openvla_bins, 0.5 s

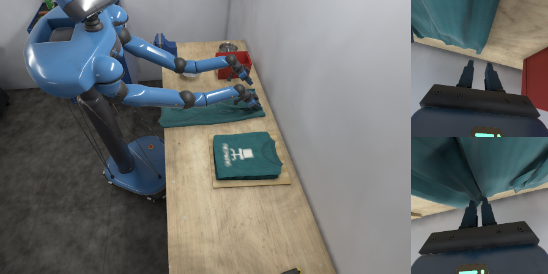R 340 -197 1478, 66 31 68, -13 -85 52, 15. L 300 -374 1554, 65 42 63, -14 -75 64, 28. Base. Camera 1991, 3 -58 -81

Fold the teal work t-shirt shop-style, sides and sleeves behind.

125 124 100 128 127 128 64 128 128 128 128 128 128 76 128 128 128
